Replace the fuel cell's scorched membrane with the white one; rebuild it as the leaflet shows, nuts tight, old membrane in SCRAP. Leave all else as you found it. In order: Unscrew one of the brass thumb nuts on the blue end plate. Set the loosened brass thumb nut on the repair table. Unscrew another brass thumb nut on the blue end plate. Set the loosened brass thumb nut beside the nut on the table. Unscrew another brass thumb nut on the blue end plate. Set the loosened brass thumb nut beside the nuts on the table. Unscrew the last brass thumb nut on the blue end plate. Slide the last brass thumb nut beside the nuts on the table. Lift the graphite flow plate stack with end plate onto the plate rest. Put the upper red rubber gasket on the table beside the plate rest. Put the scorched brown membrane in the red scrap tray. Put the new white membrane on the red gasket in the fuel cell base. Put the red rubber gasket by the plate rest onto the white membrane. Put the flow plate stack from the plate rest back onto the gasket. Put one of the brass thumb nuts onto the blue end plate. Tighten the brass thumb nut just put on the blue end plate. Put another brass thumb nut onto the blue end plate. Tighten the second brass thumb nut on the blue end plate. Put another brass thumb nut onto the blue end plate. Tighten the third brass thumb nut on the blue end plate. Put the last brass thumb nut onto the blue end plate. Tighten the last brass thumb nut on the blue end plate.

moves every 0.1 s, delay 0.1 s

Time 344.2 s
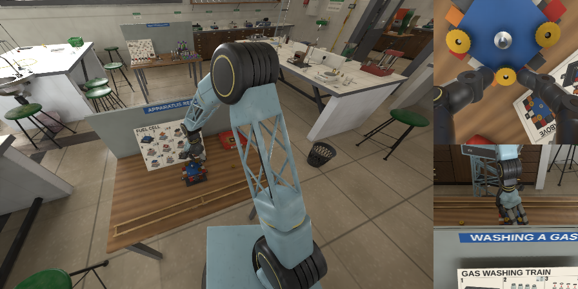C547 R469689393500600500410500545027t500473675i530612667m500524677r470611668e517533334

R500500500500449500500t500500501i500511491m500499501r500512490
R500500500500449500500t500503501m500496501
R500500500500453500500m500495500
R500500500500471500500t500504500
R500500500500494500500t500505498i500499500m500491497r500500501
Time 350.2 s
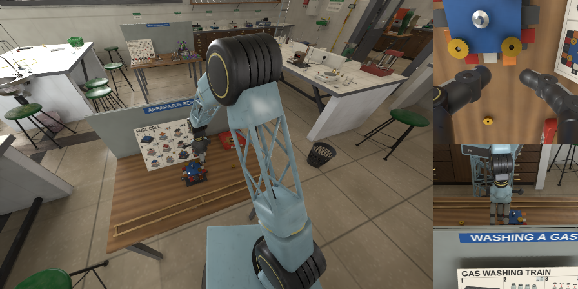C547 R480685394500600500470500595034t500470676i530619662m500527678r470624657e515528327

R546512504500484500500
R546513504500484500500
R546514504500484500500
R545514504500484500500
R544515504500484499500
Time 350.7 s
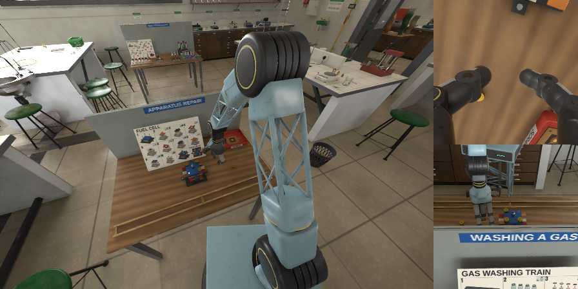C547 R504691396500600500442500582034t500470676i530619662m500527678r470624657e530528333

R544516504500483499500
R541516503500483500500e524507513
R536515503500484500500
R527513503500484500500
R518510502500484500500
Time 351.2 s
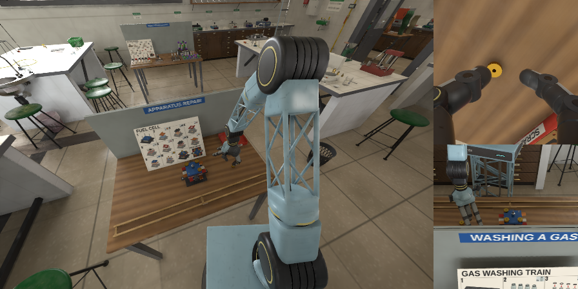C547 R526700398500600500420500560034t500470676i530619662m500527678r470624657e543532340

R511506501500487500500
hold
hold
hold
hold
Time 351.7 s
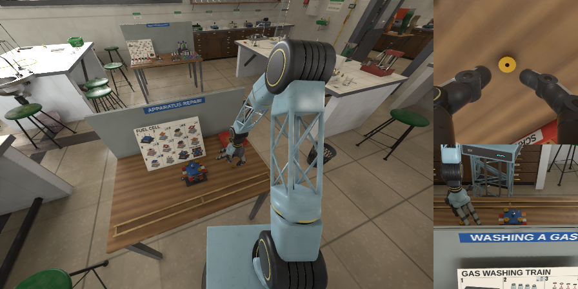C547 R532703399500600499410500545034t500470676i530619662m500527678r470624657e549533343

R499509501
R498517501501500499500
R498520501
R499515500
R500510500
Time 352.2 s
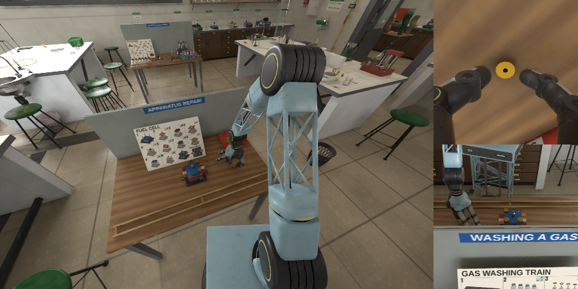C547 R531707399501600500411501545034t500470676i530619662m500527678r470624657e547537346

R500506500
R500504500
hold
hold
Rt500502500m500498500
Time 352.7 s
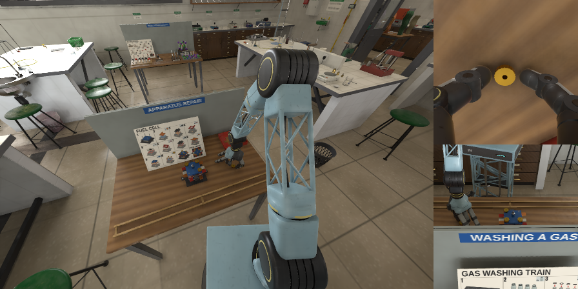C547 R531712399501600500411501545034t500470676i530619662m500527678r470624657e546539349

Rt500506500m500495500
Rt500509500m500491500
Rt500505500m500495500
Rt500506500m500495500
Rt500502499m500498499
Rt500505498i500504496m500493497r500498502
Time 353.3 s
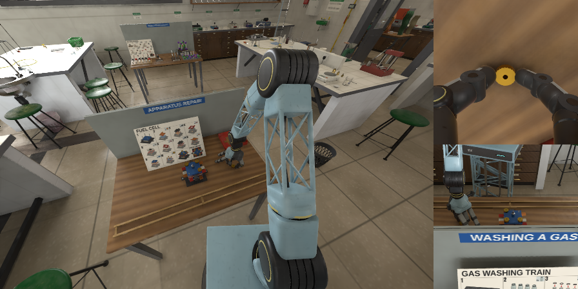C547 R531712399501600500411501545021t500476676i530619662m500521679r470624657e546539349

Rt500507497i500501500m500489496r500493506
Rt500508497i500496503m500488495
R500498500i500494505m500488496r500492506
R500496500i500492506r500492506
R500491500i500492505r500492506
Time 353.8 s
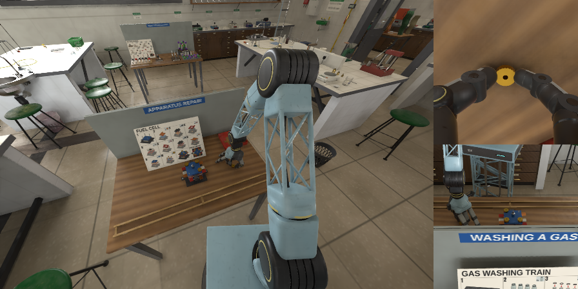C547 R531711399501600500411501545019t500477675i530615665m500520678r470616664e546539349

R499487499500499500500i500493504r500492505
R495481498500494500500i500494504r500492505
R488475497500489500500i500492505r500492505
R479470494499487500500r500492505
R470467491499486500500i500497502r500493504
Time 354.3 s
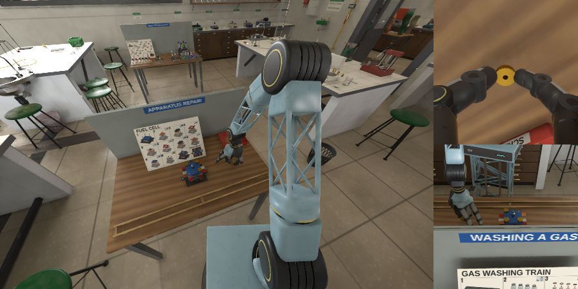C547 R528702398501600501406500535019t500477675i530604673m500520678r470605672e547534343

R465468489500486500500i500499500r500496502
R463471487500486500500
R461474486499486500500r500498501
R459477486499486500500i500497501
R458480485500487501500
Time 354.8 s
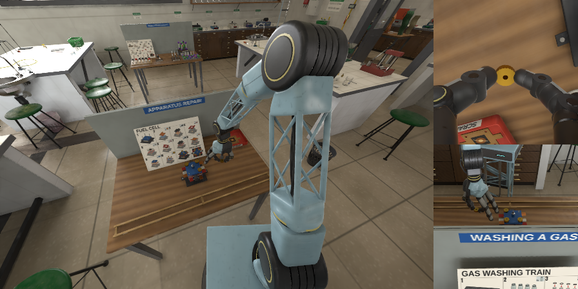C547 R508686392501600500400501509019t500477675i530601674m500520678r470599675e543525331

R457483484500487501500i500496502
R457487483499486500500i500496502r500499500
R456490483499486500500
R455493482500486500500
R455497482500486500500r500498501
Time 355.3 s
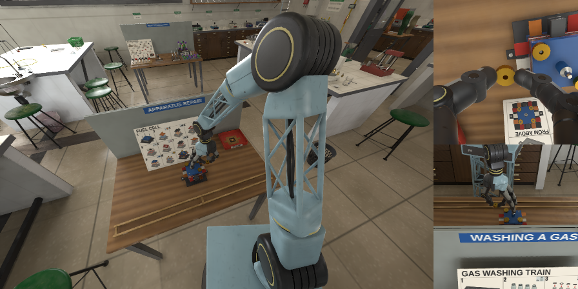C547 R485678383501600500401501484019t500477675i530595676m500520678r470597676e537522326

R455502481499487501500
R457507481499487501500
R463511483500486500500
R470513486500486500500
R480513491500486501500
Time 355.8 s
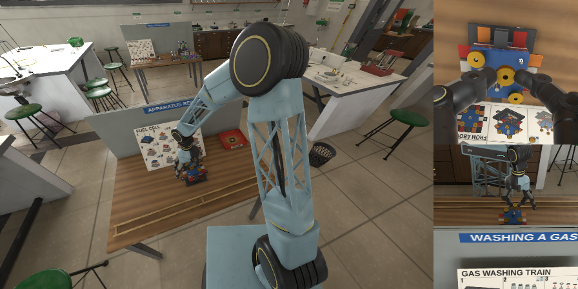C547 R463681374501600500409501459019t500477675i530595676m500520678r470595676e526525328

R489511495500487501500
R496506498500492501500
R499502499
hold
hold
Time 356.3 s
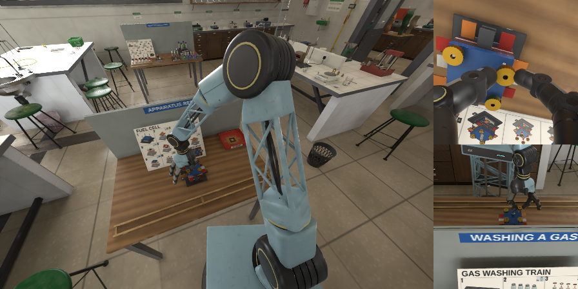C547 R459685371500600500416500446019t500477675i530595676m500520678r470595677e523529332

R502502500
R503504499
R503505499
R501504500
R500504500
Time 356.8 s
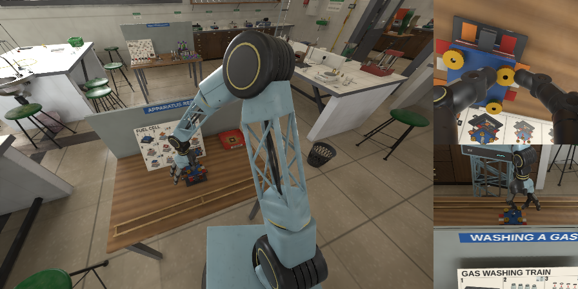C547 R460687371500600500416500446019t500477675i530595676m500520678r470595677e523529332

R500504500
R501504500
R501504500
hold
hold
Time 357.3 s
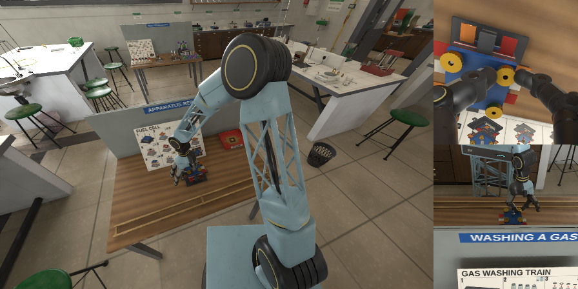C547 R459689371500600500416500446019t500477675i530595676m500520678r470595677e522530333

hold
R500500500500521500500t500511496i500501499m500482493r500502499
R500500500500543500500t500515494m500476490r500501499
R500500500500552500500
R500500500500552500500i500499500r500499500
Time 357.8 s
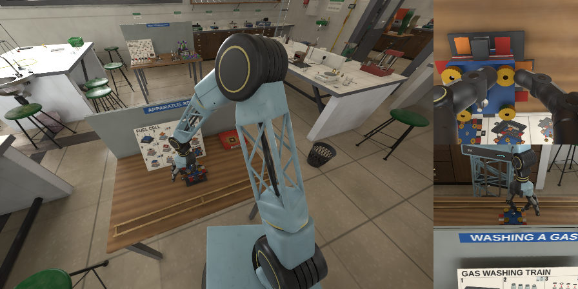C547 R460689371500600500401500483018t500478675i530596676m500519677r470596676e519529331

R500499500500551500500
R500500500500551500500
R500500500500552500500
R500499500500552499500t500514495m500478491
R500500500500551499500t500507498m500489496
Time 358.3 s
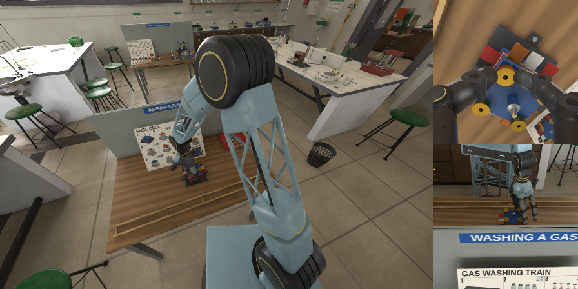C547 R459689372500600500430500572018t500478675i530594676m500519677r470595676e510528323

R500500500500551500500t500499500m500499500
R501499500500540500500m500501500
hold
R500500500501491500500t500499500m500500499
R500500500501466500500t500498500i500502499m500501500r500502499
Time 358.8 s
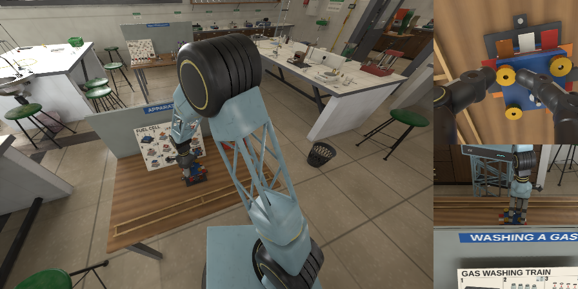C547 R460689372500600500486500599022t500476676i530594676m500522678r470595676e503527317

R500500500500451500500t500496500m500504500
R500500500500446500500
R501500500500446500500
R501500500500448500500i500510495r500510495
R500500500500449500500i500515492r500518489
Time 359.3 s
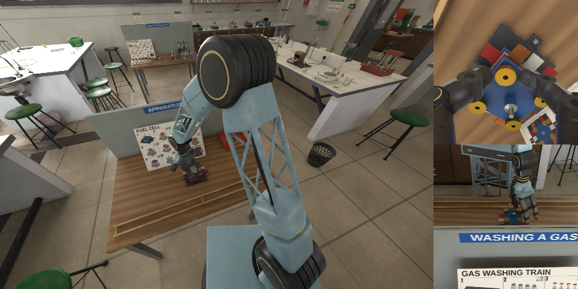C547 R459689372500600501413500550029t500472676i530596675m500525678r470597675e510528323

R500500500500449500500i500521487r500520488
R500500499500449499500t500502500i500521485m500498500r500520486
R500500500500449499500t500504500m500496500r500513490
R500500500499455500500
R501500500499475500500t500504500m500496500
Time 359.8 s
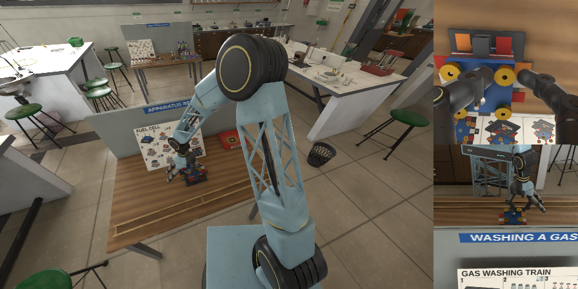C547 R459689371501600501409501458026t500474676i530623658m500523678r470623658e520530331

R500500500500500500500t500504499i500501500m500493498r500501500
R499500500500526500500t500517493i500497503m500472488r500495505
R500500500500544500500t500529486i500493506m500456475r500493506
R501500500500551500500t500530485i500493506m500457475r500491508
R501499500500552500500t500528487i500492506m500460477r500491507e480495481
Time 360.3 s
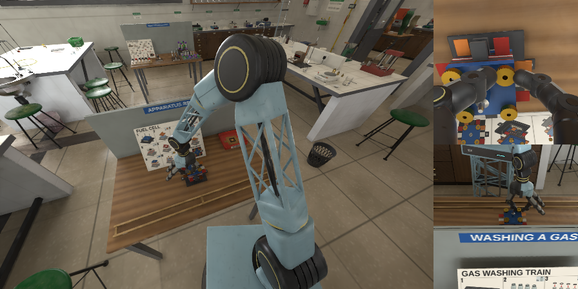C547 R459690371501600500401501488018t500478675i530620661m500519677r470618663e519530331

R501499500500551500500t500526488i500492506m500461479r500493505
R500499500501551500500t500525489i500492506m500462480r500494504
R500499500501552500500i500492505r500495503
R501499500500553500500t500520492m500469485r500497502
R500499500500554500500t500508498i500500499m500487496r500501500
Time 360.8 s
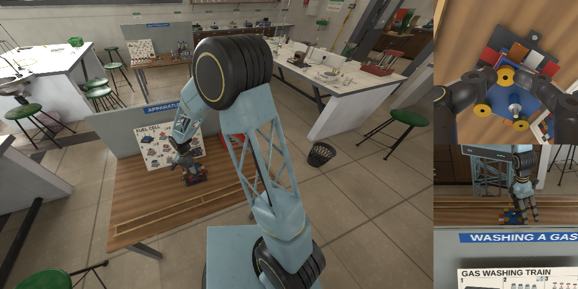C547 R459689372500600500434500575017t500478674i530609669m500519677r470608670e509528322

R500499500500551500500t500499500i500506497m500499500r500503498
R500499500500533500500m500501500
R501499500500509500500t500500499i500503498
R501500500500481500500t500500499i500500499m500500499r500504497
R500500500500458500500t500498499i500499500m500501499
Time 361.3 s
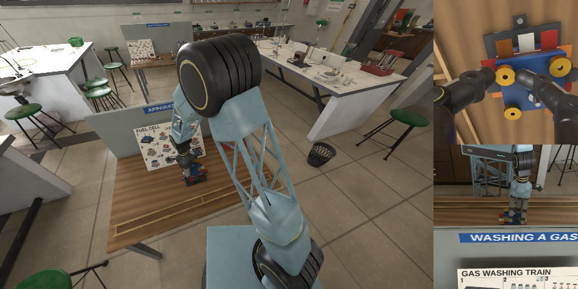C547 R460689372500600500483500599022t500476675i530612667m500521678r470607671e502527316

R500500500500448500500m500501499
R500500500500446500500i500499500
R501500499500447500500i500499500
R501500500500448500500t500499501i500510492m500502501r500505496
R500500500500448500500i500515490m500503501r500513490
